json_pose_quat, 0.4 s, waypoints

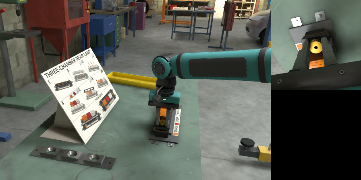R 341 -389 74, 0 0 -100, 92 -39 0, 23. Camera 604 386 546, -18 -90 -39, -98 18 3
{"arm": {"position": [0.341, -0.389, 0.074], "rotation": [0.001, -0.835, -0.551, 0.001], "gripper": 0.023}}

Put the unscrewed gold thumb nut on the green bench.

{"arm": {"position": [0.337, -0.378, 0.095], "rotation": [0.000, -0.835, -0.551, 0.000], "gripper": 0.017}}
